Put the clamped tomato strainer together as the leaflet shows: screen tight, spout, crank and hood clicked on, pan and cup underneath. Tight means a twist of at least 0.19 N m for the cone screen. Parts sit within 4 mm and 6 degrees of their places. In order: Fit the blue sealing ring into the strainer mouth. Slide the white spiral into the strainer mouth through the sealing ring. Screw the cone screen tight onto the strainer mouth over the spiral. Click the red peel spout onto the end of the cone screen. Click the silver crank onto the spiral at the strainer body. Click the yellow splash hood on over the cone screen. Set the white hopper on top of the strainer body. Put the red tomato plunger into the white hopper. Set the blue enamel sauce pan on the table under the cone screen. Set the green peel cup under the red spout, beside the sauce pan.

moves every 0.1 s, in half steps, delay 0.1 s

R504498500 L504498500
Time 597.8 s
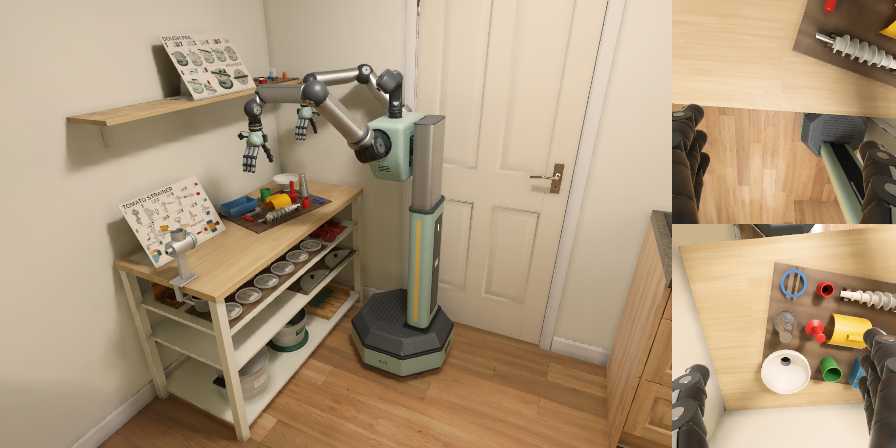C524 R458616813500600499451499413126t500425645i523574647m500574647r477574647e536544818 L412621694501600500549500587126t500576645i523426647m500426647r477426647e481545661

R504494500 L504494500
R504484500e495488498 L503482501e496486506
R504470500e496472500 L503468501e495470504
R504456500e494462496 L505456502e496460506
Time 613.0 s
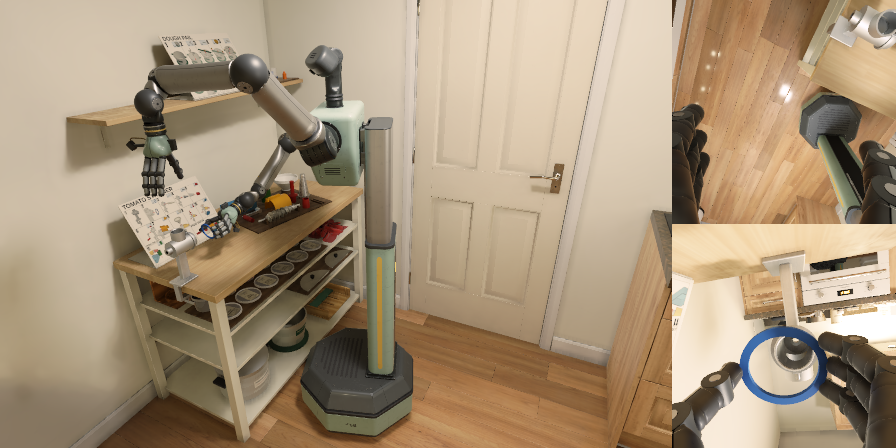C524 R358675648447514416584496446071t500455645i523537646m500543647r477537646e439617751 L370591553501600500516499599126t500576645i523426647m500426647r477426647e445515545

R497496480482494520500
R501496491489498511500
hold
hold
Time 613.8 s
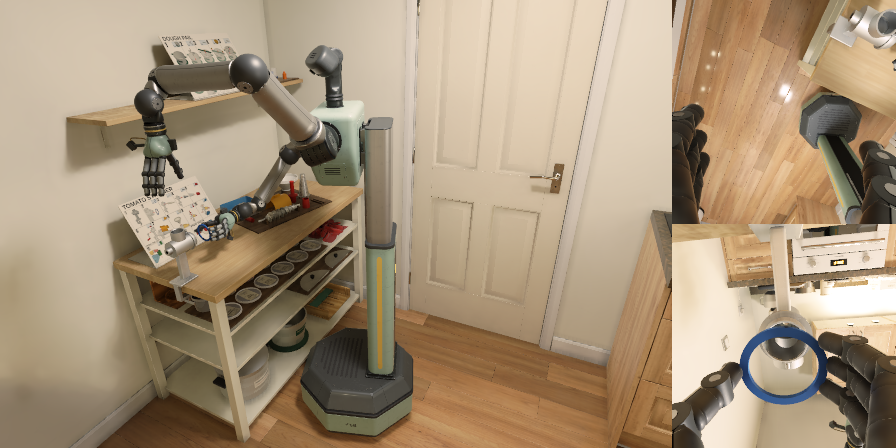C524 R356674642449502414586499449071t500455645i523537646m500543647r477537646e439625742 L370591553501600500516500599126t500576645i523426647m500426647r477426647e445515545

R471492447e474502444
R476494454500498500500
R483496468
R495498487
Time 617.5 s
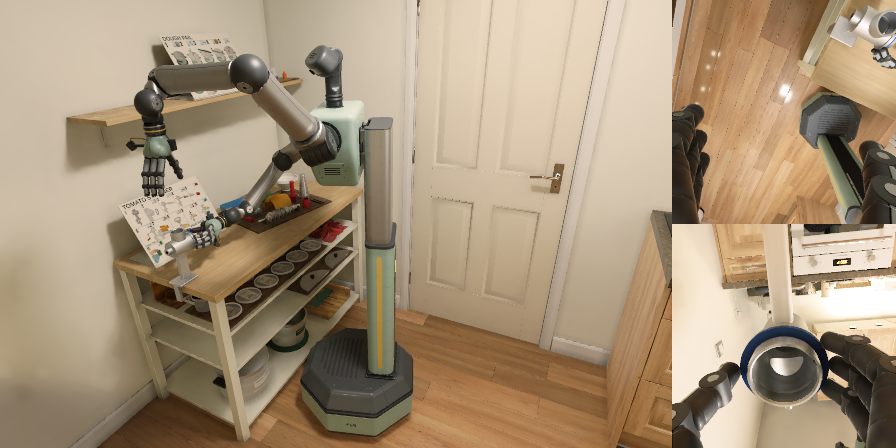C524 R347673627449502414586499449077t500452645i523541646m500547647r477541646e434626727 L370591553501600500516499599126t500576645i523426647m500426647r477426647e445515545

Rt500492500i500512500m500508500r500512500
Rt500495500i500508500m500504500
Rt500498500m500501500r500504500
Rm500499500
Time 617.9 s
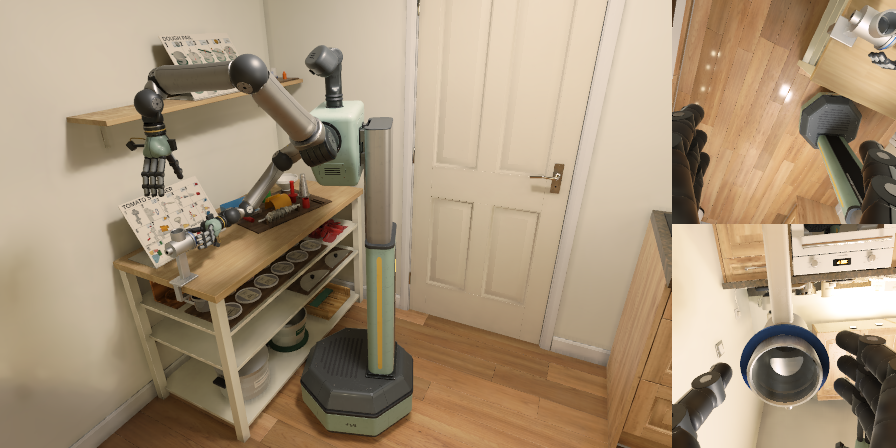C524 R347673627449502414586499449090t500446645i523552647m500553647r477553646e434626727 L370591553501600500516499599126t500576645i523426647m500426647r477426647e445515545

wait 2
R509498512
R517498528
R530496551
R544496571501500497500
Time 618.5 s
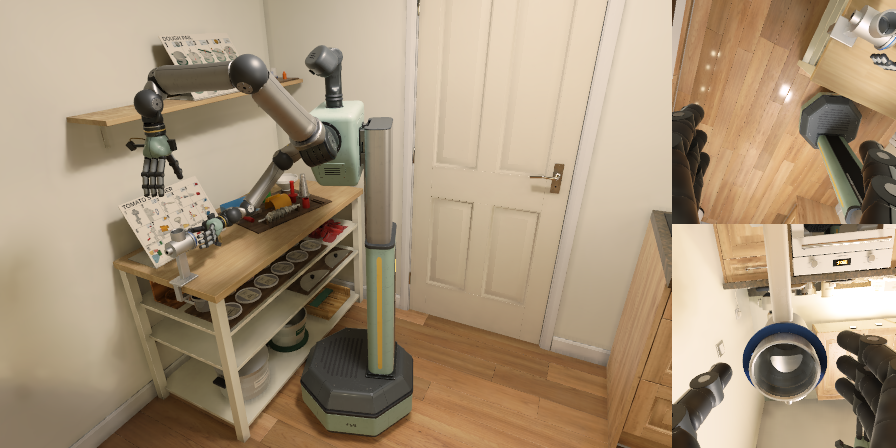C524 R349673631449502414586499449090t500445645i523552647m500553647r477553646e435625734 L369591553501600501516499599126t500576645i523426647m500426647r477426647e445515545

R553500587510500492500
R557502598518502487500
R560502601525504482500e522422603
R562504600528504478500e525414593
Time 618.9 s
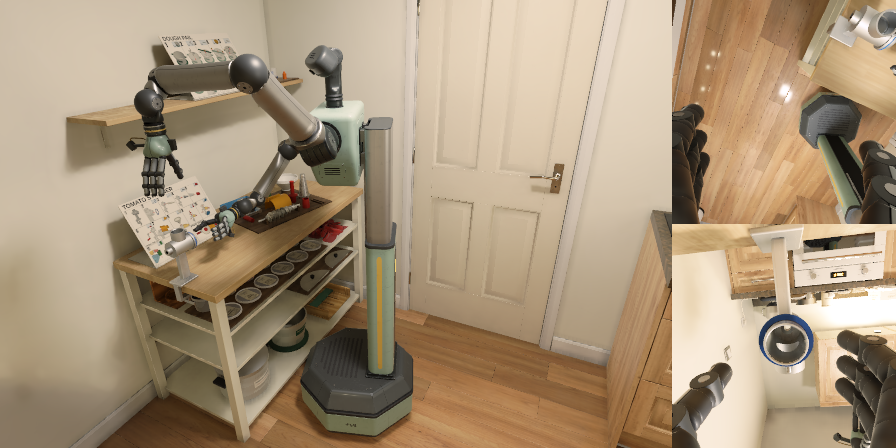C524 R360674650448515416585498448090t500445645i523552647m500553647r477553646e441613757 L370591553501600500516499599126t500576645i523426647m500426647r477426647e445515545

R559504599528504478500e531418582
R560506601529504476500
R559506599529504476500
R558504602530504478500e558444561
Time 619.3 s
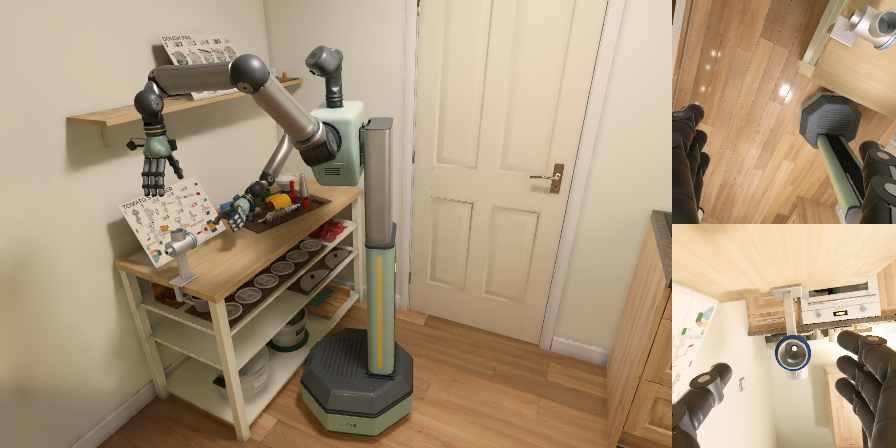C524 R374676672450541424582495443090t500445645i523552647m500553647r477553646e450596774 L370591553501600500516499599126t500576645i523426647m500426647r477426647e445515545

R558504600530502478500
R559504599530502478500e558456544
R559506599530504478500e557462538
R558506600529504476500e550462530
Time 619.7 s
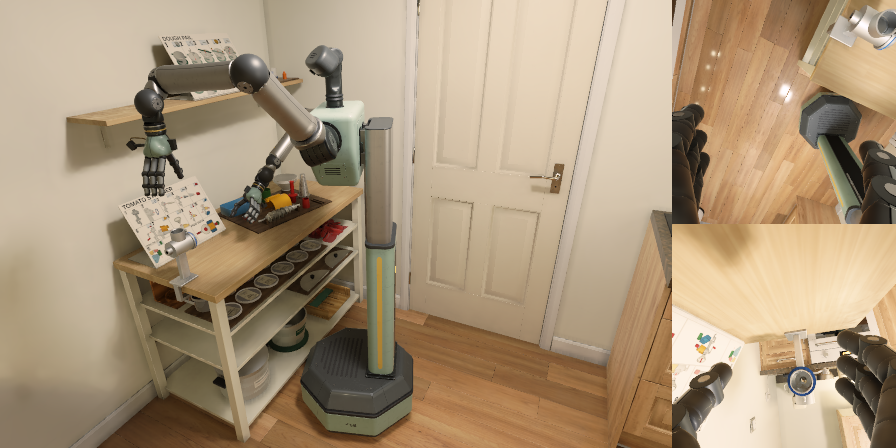C524 R386678694456564437580495440090t500445645i523552647m500553647r477553646e464587785 L370591554501600500516500599126t500576645i523426647m500426647r477426647e445515545

R558506600529504476500
R556506596530504478500
R555508599532504477500e538482515
R558508600531504475500
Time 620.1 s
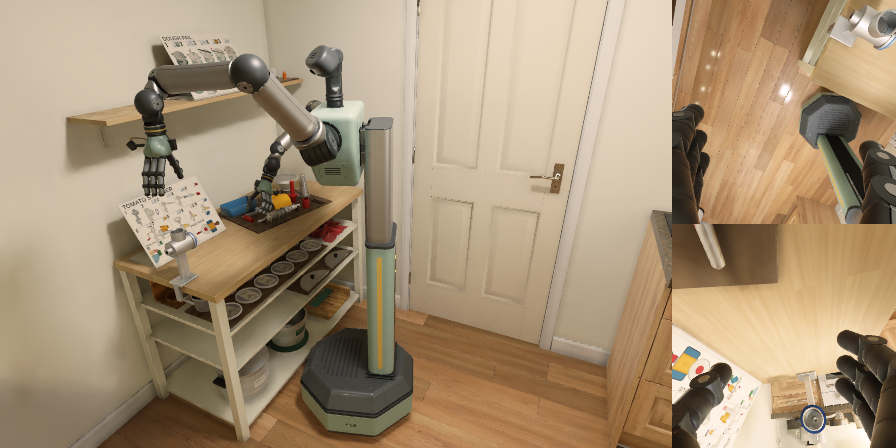C524 R399680716467583455577496436090t500445645i523552647m500553647r477553646e475580790 L370591554501600500516500599126t500576645i523426647m500426647r477426647e445515545

R557506598529506476500
R554506597530506478500
R553508593530504478500
R550506586526504479500
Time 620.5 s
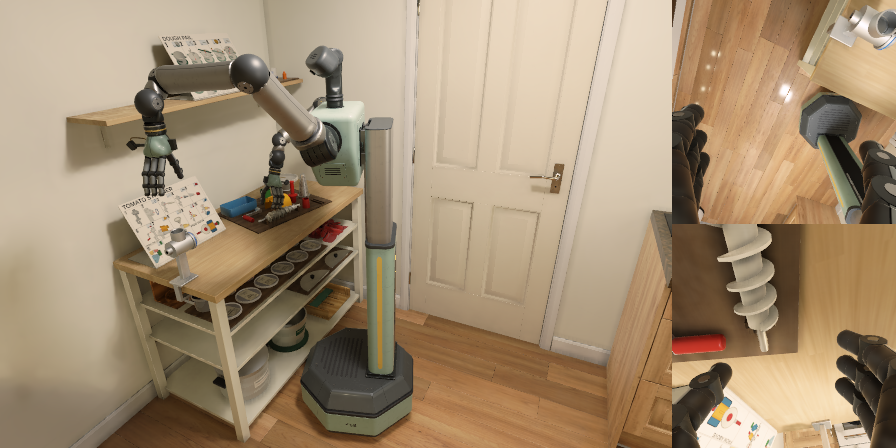C524 R412682738480595475574498432090t500445645i523552647m500553647r477553646e482578792 L370591554501600500516500599126t500576645i523426647m500426647r477426647e445515545

R538504567521504483500
R524504546515502488500
R512502525510500494500
R505498509
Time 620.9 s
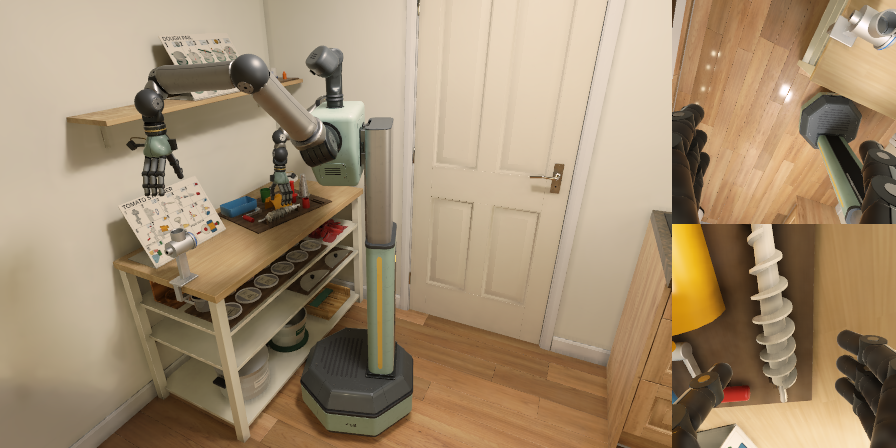C524 R419683751490599488572499431090t500445645i523552647m500553647r477553646e483577792 L370591554501600500516500599126t500576645i523426647m500426647r477426647e445515545

R503498501
hold
hold
hold
R496516500t500503500i500498500m500499500r500497500
